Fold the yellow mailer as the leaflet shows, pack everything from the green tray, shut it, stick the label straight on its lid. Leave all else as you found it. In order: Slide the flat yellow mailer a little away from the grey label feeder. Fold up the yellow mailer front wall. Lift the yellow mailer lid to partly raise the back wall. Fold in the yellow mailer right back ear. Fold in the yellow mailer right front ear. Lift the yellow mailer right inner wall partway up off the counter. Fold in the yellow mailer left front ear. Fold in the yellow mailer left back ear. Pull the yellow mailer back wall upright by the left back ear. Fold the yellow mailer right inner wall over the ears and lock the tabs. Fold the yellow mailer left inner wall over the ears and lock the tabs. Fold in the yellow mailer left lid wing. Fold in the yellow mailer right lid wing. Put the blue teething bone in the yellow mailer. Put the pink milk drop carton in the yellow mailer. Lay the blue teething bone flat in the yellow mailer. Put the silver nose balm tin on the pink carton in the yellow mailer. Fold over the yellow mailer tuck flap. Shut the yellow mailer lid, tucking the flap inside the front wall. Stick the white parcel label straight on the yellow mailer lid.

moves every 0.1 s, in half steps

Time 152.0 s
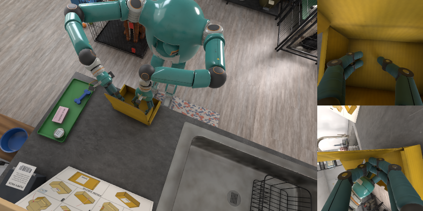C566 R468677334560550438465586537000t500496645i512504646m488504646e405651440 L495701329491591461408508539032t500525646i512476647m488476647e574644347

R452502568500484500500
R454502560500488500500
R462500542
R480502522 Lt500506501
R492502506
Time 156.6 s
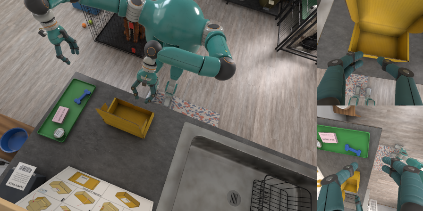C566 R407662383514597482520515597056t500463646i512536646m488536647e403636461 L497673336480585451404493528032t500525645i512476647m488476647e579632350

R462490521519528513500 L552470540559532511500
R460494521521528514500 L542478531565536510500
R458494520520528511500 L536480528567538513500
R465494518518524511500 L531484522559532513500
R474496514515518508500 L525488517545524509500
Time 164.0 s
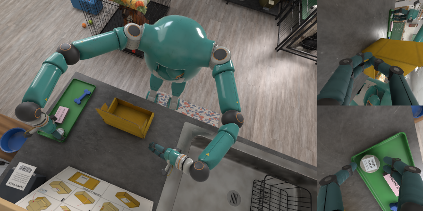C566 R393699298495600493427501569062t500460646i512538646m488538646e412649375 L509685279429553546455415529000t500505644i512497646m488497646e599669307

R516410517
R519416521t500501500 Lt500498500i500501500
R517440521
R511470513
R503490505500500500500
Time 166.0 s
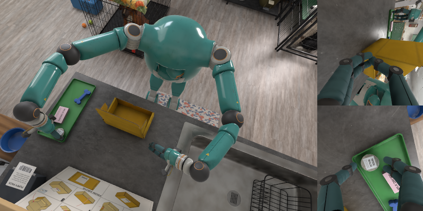C566 R393699298494600494427500569061t500460646i512538646m488538646e413649374 L509685279429553546455415529000t500505645i512497646m488497646e599668307

R502536500
R500522500
R498520501
R498520501 Lm500502499
hold
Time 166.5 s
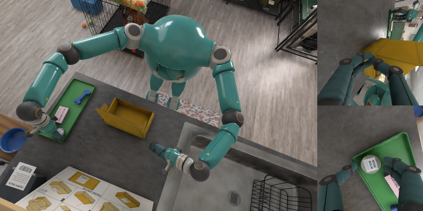C566 R394700298495600491427503569060t500461645i512538646m488538646e412651375 L509685279429553546455415529000t500505645i512497646m488497646e599668307

Rt500498501
R498510501
R498486501
R501456504t500498501
R512420511
R519412521t500501500
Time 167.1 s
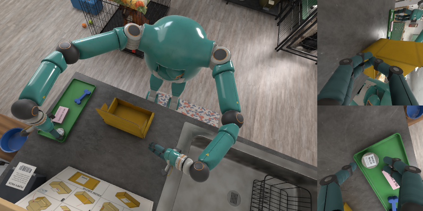C566 R394692299494600493427500569062t500459646i512538646m488538646e413647375 L509685279429553546455415529000t500505645i512497646m488497646e599668307

R519428521
R514456516
R506480508
hold
hold
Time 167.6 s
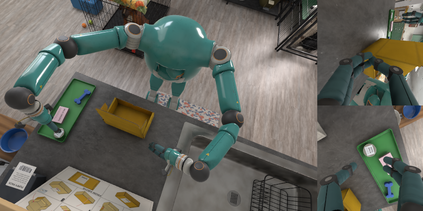C566 R397681303494600494427500569061t500460646i512538646m488538646e412642378 L509685279429553546455415529000t500505645i512497646m488497646e599668307

hold
R494522492
R487544484
R482564481
R480572481
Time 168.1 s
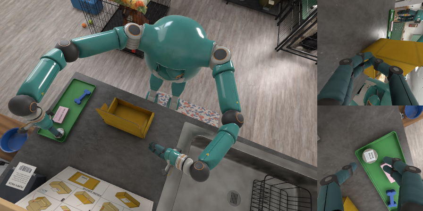C566 R395689300494600494427500569061t500460646i512538646m488538646e413646375 L509685279429553546455415529000t500505645i512497646m488497646e599668307

R489566487 Lt500498500
R495552495e497514505
R500538500
R500528502 Lt500499500m500501500
R500520502 Lt500500499i500501500
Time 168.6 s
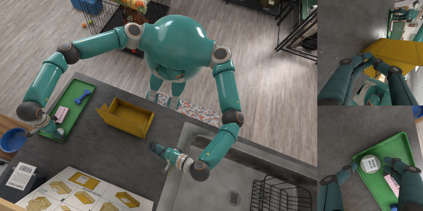C566 R394700298495600492427502569061t500461645i512538646m488538646e412650375 L509685279429553546455415529000t500505645i512497646m488497646e599668307

hold
hold
Lt500498499i500502499
R498514501
R498494501
R500466502t500499500
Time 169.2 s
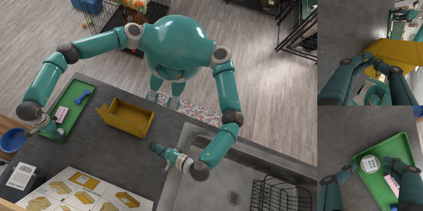C566 R393700299495600493427502569061t500460646i512538646m488538646e412650375 L509685279429553546455415529000t500505644i512497646m488497646e599668307

R508430508
R518410519
R519422523
R516446519
R510474511
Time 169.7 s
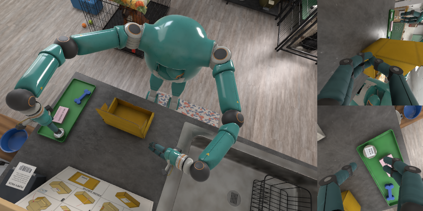C566 R397682303494600493427500569062t500460645i512538646m488538646e412642378 L509685279429553546455415529000t500505644i512497646m488497646e599668307

hold
hold
hold
R494522492
R487544484
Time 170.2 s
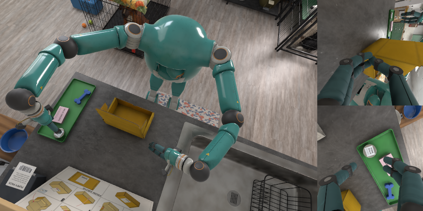C566 R397684302494600494427500569062t500460645i512538646m488538646e412642378 L509685279429553546455415529000t500505644i512497646m488497646e599668307

R485564480
R482572481
R489566487
R497552495
R502538499
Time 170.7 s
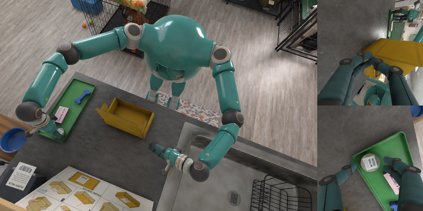C566 R394700299494600494427500569061t500460645i512538646m488538646e412649375 L509685279429553546455415529000t500505644i512497646m488497646e599668307

R500526500
R498518501
hold
Rt500500501
hold
Rt500504501i500496500m500496500
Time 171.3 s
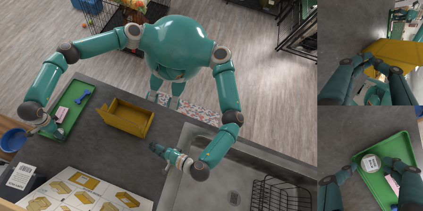C566 R394701299495600492427502569061t500461645i512538646m488538646e411650376 L509685279429553546455415529000t500505644i512497646m488497646e599668307

R498510501t500505501i500495500m500495500
R498506501m500495500
R498506501t500505500i500495500m500495500
Rt500505500i500495500m500495500
Rt500505500i500495500m500495500
